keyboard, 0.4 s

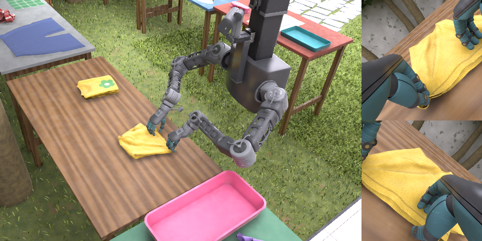R -54 1316 1493, -4 100 -4, -76 -6 -65, 35, tips 14 22 124, 21 72 126, 4 71 126, -13 72 122. L 36 1304 1360, -13 99 -5, 93 14 35, 0, tips 16 -40 125, 21 -52 126, 9 -53 126, -12 -47 122. Base. Camera 1335, 4 63 77, 100 -6 0

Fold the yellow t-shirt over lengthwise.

R> f3 index 0 0 -1
